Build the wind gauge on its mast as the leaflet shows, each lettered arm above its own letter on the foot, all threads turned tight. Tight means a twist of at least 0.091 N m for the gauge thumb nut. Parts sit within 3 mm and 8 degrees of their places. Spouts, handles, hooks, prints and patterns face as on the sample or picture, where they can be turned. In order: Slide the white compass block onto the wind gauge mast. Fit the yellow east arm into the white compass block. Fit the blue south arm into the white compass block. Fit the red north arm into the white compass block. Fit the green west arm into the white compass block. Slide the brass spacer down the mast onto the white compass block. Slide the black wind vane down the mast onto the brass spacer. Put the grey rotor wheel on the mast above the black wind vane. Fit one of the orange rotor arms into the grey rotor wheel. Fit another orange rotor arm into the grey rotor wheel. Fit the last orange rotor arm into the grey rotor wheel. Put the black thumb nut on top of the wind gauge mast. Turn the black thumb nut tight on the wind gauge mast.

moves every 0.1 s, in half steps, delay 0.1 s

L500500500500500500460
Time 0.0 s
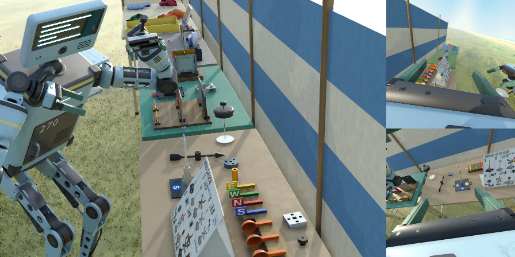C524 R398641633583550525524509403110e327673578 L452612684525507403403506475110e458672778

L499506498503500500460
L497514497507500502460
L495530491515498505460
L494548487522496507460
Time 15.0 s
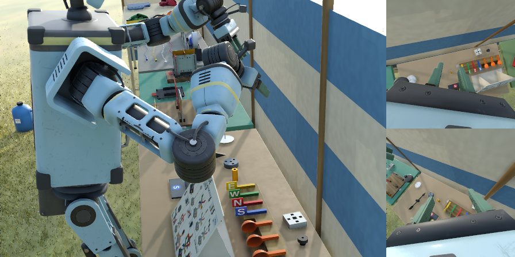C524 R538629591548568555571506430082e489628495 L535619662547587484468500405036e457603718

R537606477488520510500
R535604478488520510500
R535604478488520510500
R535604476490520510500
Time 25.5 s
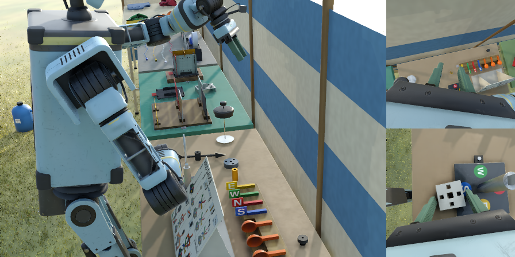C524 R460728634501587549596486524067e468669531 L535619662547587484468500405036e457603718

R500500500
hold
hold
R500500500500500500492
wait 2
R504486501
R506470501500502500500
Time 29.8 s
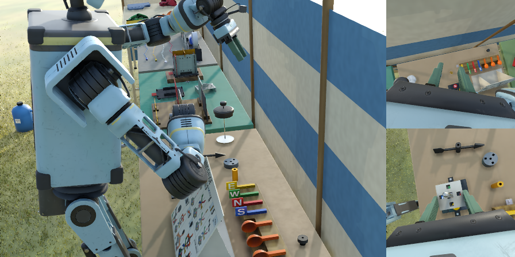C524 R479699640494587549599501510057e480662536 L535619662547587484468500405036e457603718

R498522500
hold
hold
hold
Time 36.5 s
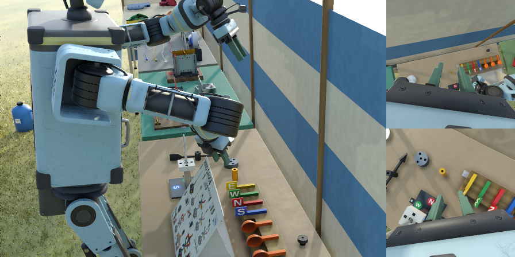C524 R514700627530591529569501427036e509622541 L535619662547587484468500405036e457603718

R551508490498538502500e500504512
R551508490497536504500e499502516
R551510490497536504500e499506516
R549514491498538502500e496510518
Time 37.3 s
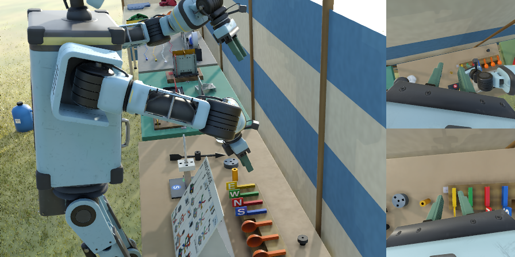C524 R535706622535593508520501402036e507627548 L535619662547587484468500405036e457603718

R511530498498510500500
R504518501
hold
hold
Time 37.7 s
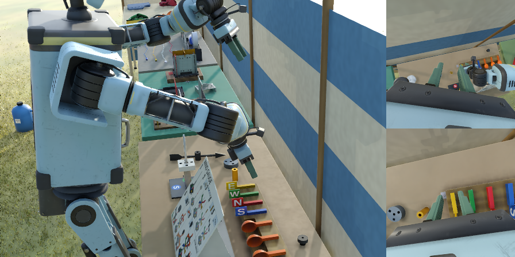C524 R537711622535594504513500401036e506630550 L535619662547587484468500405036e457603718

hold
hold
R500510498500504500500
R500522498502506500490
R498536498502506500500
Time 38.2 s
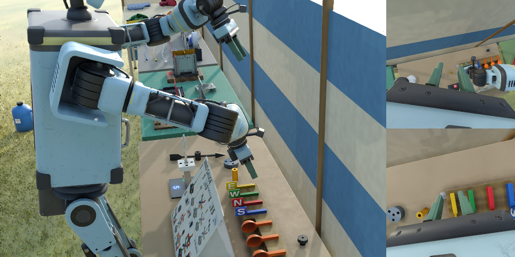C524 R537713622535593504511500401036e505631551 L535619662547587484468500405036e457603718

R500542498
R498538500
R500528500
R500514500
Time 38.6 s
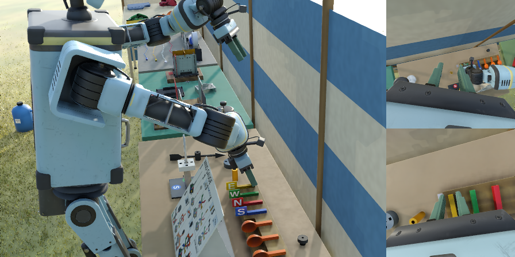C524 R537721622535593504509501400026e503635553 L535619662547587484468500405036e457603718

R500504500
hold
R500500500500502500481
hold
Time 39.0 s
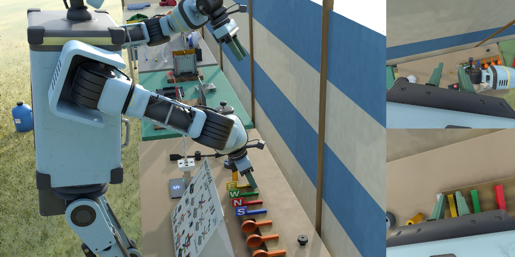C524 R537722621535593503508501400019e502636553 L535619662547587484468500405036e457603718

hold
hold
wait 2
R500484500500498500500
R498468502500496500500
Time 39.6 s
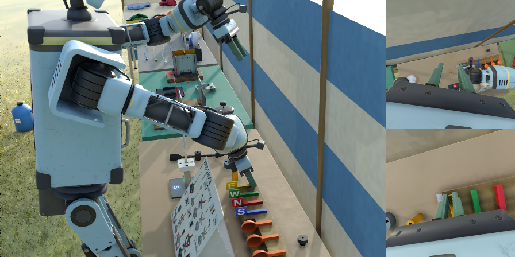C524 R537722621535593503508500400011e503635553 L535619662547587484468500405036e457603718

R490454500500486500500e518466481
R478448500500474500500
R469448502500466500500
R463458503498462500500
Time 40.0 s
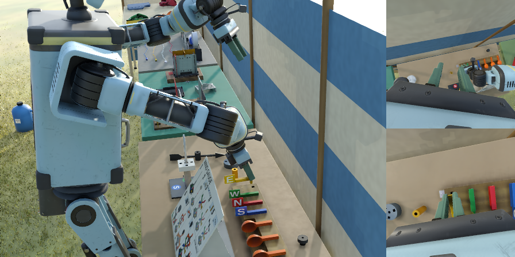C524 R534711622535593508522501402011e507628547 L535619662547587484468500405036e457603718

R458464504498462500500
R456466506500462500500
R454468505500462502500
R452470505500462502500
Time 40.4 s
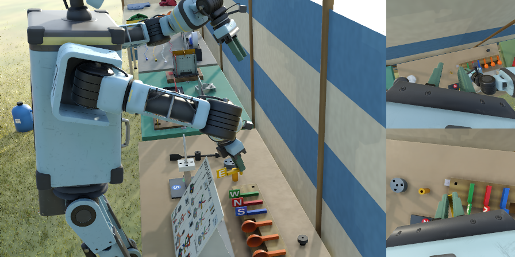C524 R525703623532593518549500413011e508623542 L535619662547587484468500405036e457603718

R450474504500462500500
R450476504500462500500
R450478506500462500500e507476493
R447480508500460500500
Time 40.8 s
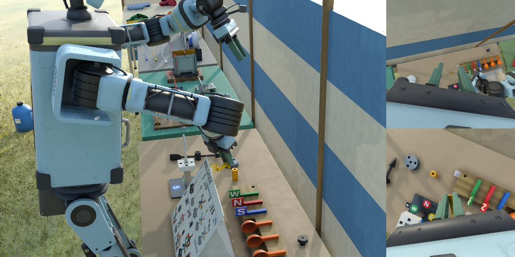C524 R514698624525593526572500430011e510618539 L535619662547587484468500405036e457603718

R445484508500462502500
R445486508500462502500
R445490508500462500500
R445492509500460500500
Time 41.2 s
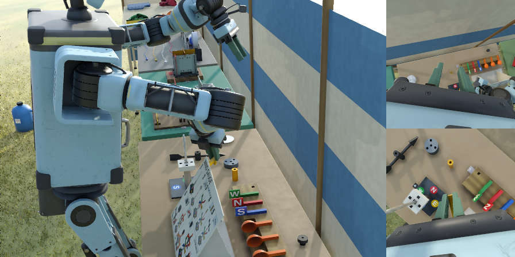C524 R502694626517593532589500454011e510615539 L535619662547587484468500405036e457603718

R447494512500462500500e503486515
R444498513500462500500e504486521
R444502513500462502500
R448506516500462502500
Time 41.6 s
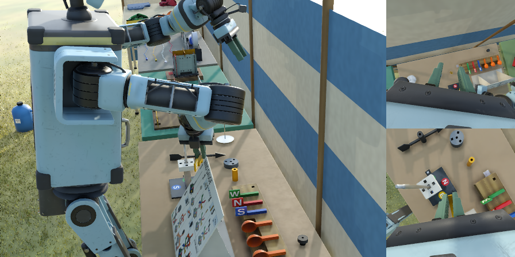C524 R490693628507593535598499482011e511613543 L535619662547587484468500405036e457603718

R455508522500462500500
R460514525500466500500
R472516527500478500500
R485516526500488500500
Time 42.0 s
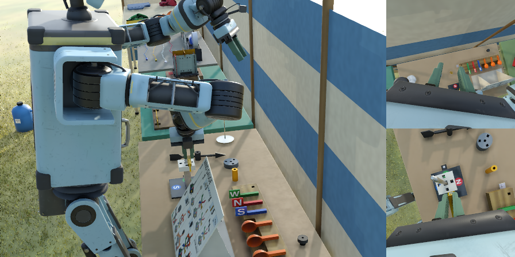C524 R481696633497593536600500508011e511614550 L535619662547587484468500405036e457603718

R495510517
hold
hold
hold
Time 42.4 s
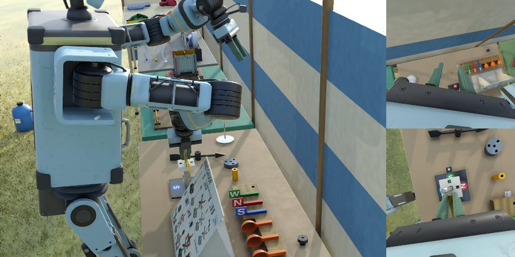C524 R480698636496593536599500511011e510615553 L535619661547587484468500405036e457603718

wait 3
R500502500500502500500
R502506502500504502500
R504508503500504502500
R500510502
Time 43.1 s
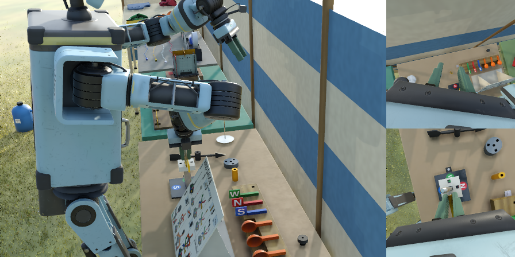C524 R480698636496593536600501509011e510616553 L535619662547587484468500405036e457603718

R500512500500502500500
R500512498e499502504
R500510498
R500510500
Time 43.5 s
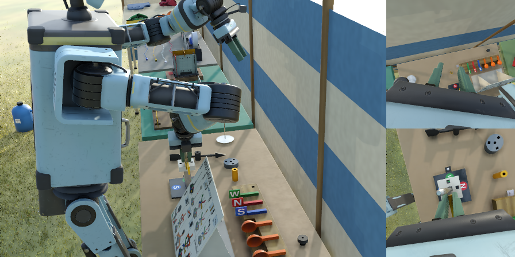C524 R480701636496593536600501508011e510617553 L535619662547587484468500405036e457603718

R500512500
R500512500
R500512500
R500512500
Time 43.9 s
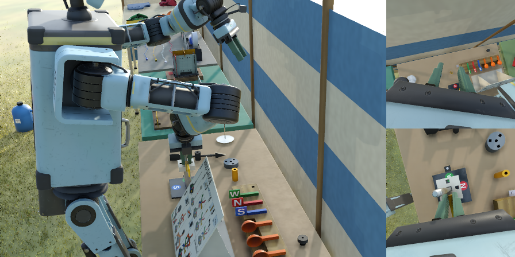C524 R480703636497593536600501508011e509619553 L535619662547587484468500405036e457603718

R500512500
R500516498
R500520498
R500500500498500500500
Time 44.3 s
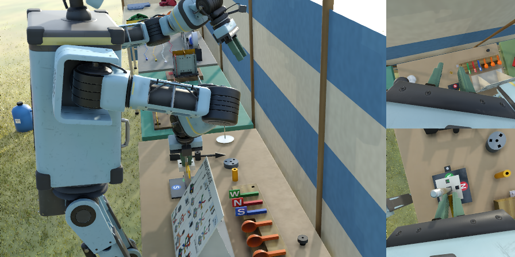C524 R480704636497593537600500508011e509619553 L535619661547587484468500405036e457603718

hold
hold
hold
hold
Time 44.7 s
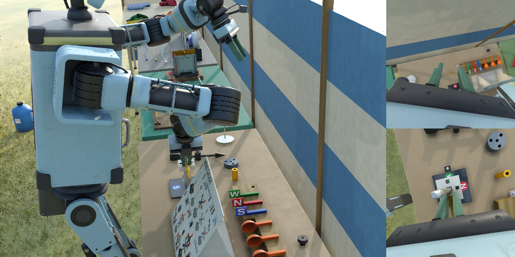C524 R480704636497593536600500508011e509619553 L535619662547587484468500405036e457603718

L500500500
R500500498500500500517
hold
hold
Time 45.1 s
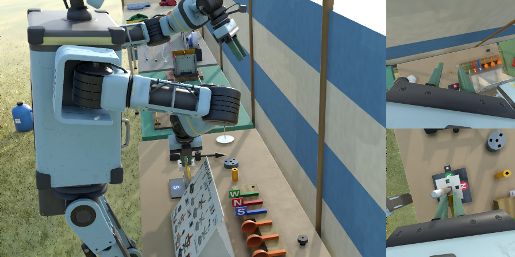C524 R480704636497593536600500508027e509619553 L535619662547587484468500405036e457603718

hold
R500496498
R501482494
R507466487500504500500
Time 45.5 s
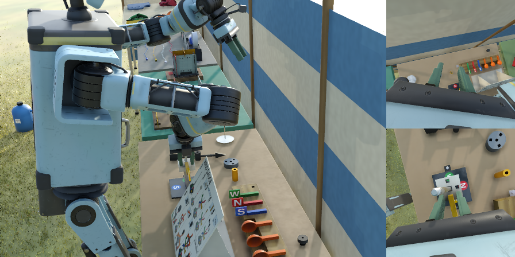C524 R480702636497593536600500508028e510618552 L535619662547587484468500405036e457603718

R518450479500514500500
R536446472500524500500e510462461
R553456472500532500500
R563470472500536500508
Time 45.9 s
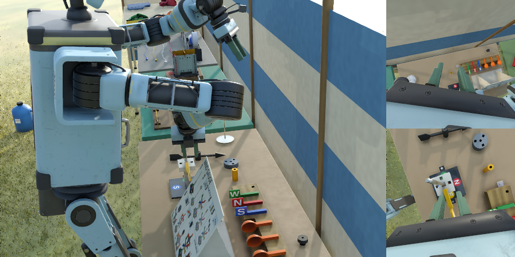C524 R487692630503593536600500492028e511611544 L535619662547587484468500405036e457603718

R569480471498538502500
R571486469498538500500
R572490465500538500500
R571496463500538500500e497492463
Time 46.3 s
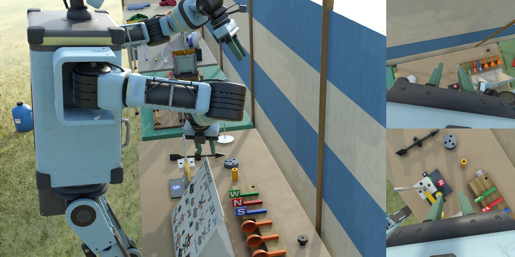C524 R503688623512593534593501464036e511610535 L535619662547587484468500405036e457603718

R569498461500538500500e496492467
R567502458500536500500e494496466
R564506454498536500500
R559510451498538498500
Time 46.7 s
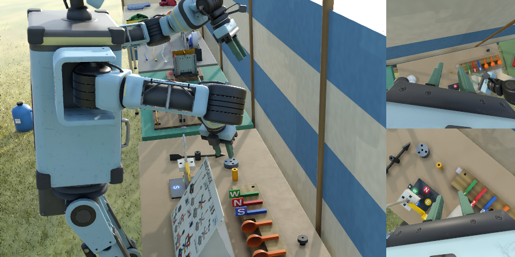C524 R517688614521594528580501440036e510609527 L535619662547587484468500405036e457603718

R557514448500538498500
R553518447500538500500
R552522445500538500500e491506474
R548526442500538500500
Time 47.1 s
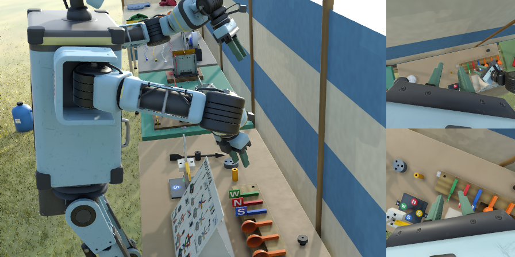C524 R529692602528594521559500419036e508611520 L535619662547587484468500405036e457603718

R544526441500538500500
R538532440498538500500
R536536440498538498500
R533540445500536498500
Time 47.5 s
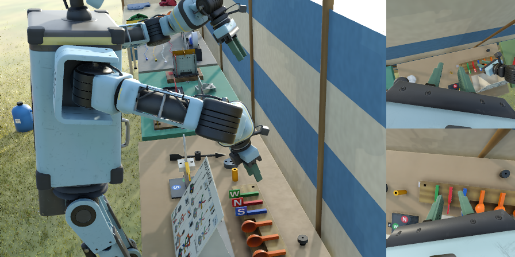C524 R538699589534593512534500406036e505615515 L535619662547587484468500405036e457603718

R528546451500534500500e491520494
R520548461500530500500e495520503
R510542480500518500500
R502534492500508500500
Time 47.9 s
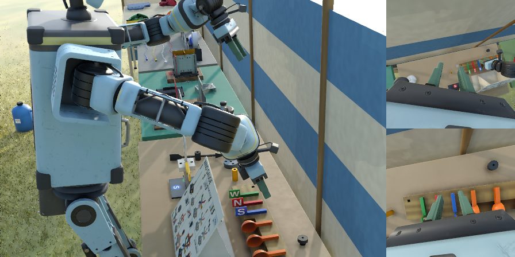C524 R542709581535594505513500401036e504619515 L535619662547587484468500405036e457603718

R502514498
hold
hold
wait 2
R497510504500502500500
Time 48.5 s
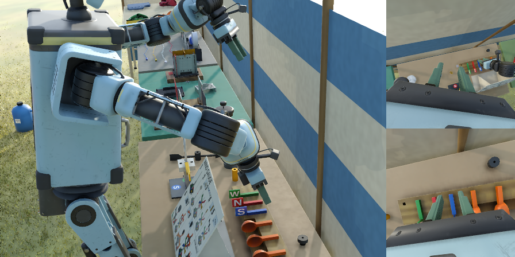C524 R542711581536593504512500401036e503621515 L535619662547587484468500405036e457603718

R495522503500504500490
R495538503500504500500
R497546504500504500500
R498540502
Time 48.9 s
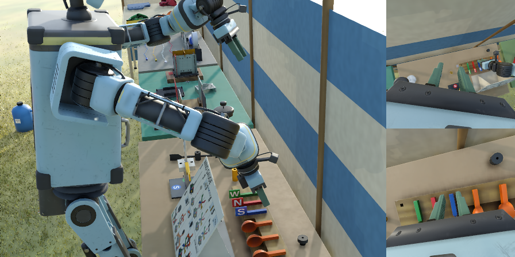C524 R542716581536593503510500400026e503625518 L535619662547587484468500405036e457603718

R498528500
R500514500
R500506500
hold
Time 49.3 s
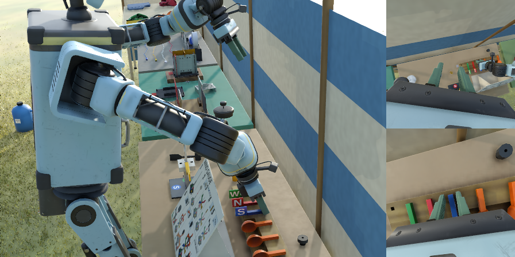C524 R542722581536593503509500400026e502628519 L535619662547587484468500405036e457603718

R500500500500500500474
hold
hold
hold
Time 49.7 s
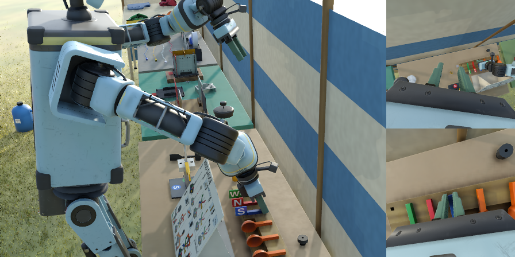C524 R542722581536593503509500400011e502628519 L535619662547587484468500405036e457603718

hold
hold
R500486500
R500470500e505478493
R498446500e507466485
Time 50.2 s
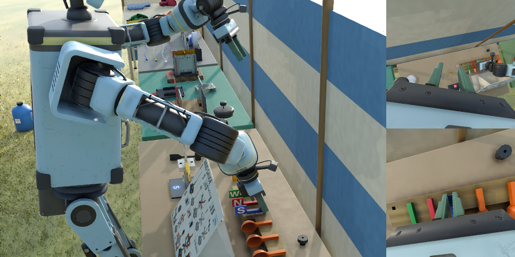C524 R542719582536593503509500400011e503626518 L535619661547587484468500405036e457603718

R494426501e507460477
R489408504e505454473
R485398505e505450474
R478394508e503448476
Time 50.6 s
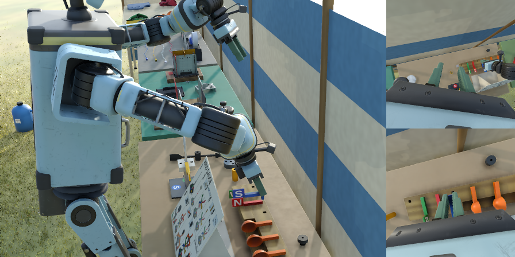C524 R539700582536593503509500400011e504616513 L535619662547587484468500405036e457603718

R469396510e502452482
R463396513e503454486
R456400514e504456493
R450406517e506460499
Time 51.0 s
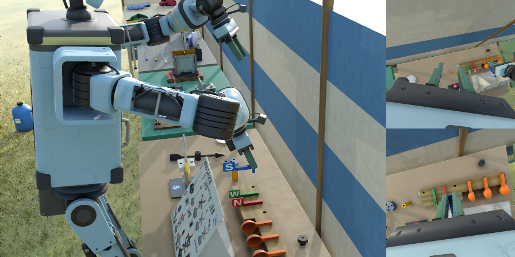C524 R531677585536593503509500400011e504606509 L535619662547587484468500405036e457603718

R445408522e507460507
R440414525e511462516
R435416530e513462527
R426428534e518466542
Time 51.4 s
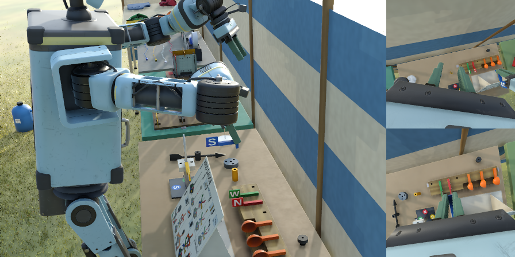C524 R518658590536593503509500400011e506597512 L535619662547587484468500405036e457603718

R422434542500498500500
R417454549
R413470558
R414496564e521494612
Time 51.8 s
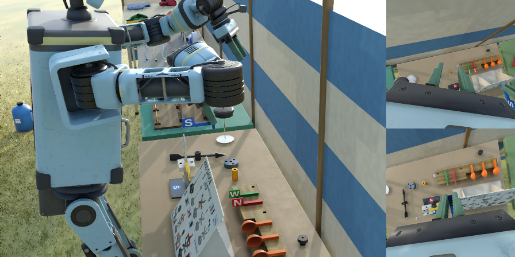C524 R500647600536593503510500401011e511592528 L535619661547587484468500405036e457603718

R417518567e513508619
R425540569e505526617
R434556566502500500500e497542609
R444570564e489550598
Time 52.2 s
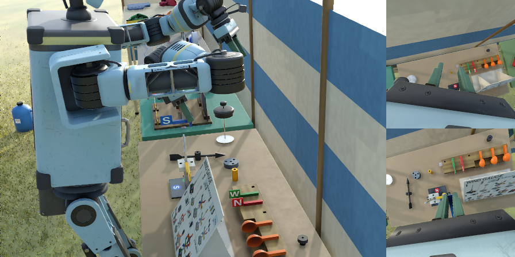C524 R484655615536593503510499401011e512597554 L535619662547587484468500405036e457603718

R451578562e482554588
R458582559
R464586558502498500500
R473590556
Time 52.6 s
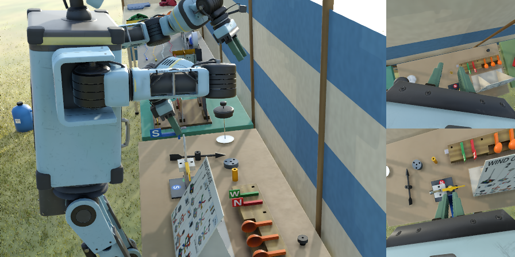C524 R475673628536593503510500401011e507609571 L535619662547587484468500405036e457603718

R477592553
R488592549
R502584541
R515562527e487524512
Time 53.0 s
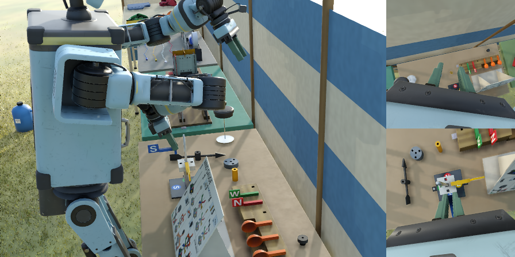C524 R472693638536593503510500401011e500622580 L535619662547587484468500405036e457603718

R522536514
R516514503
hold
hold
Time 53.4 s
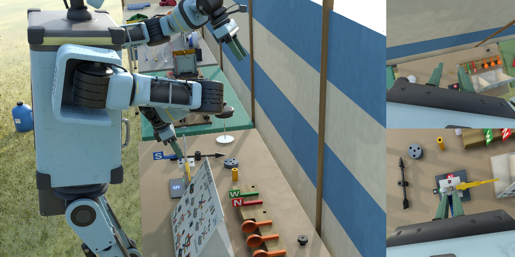C524 R475697640536593504510500401011e500623580 L535619661547587484468500405036e457603718

hold
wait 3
R502502500
R502504498498502502500
R500508498498504502500
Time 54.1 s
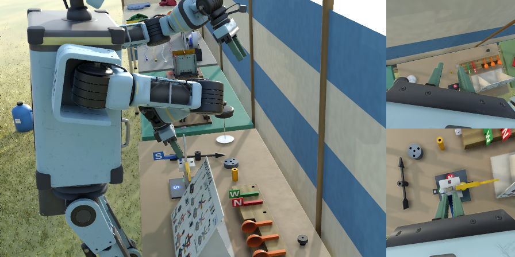C524 R475698640536593503510500400011e500623580 L535619662547587484468500405036e457603718

R500510500
R498512500
R498510500
R500510500
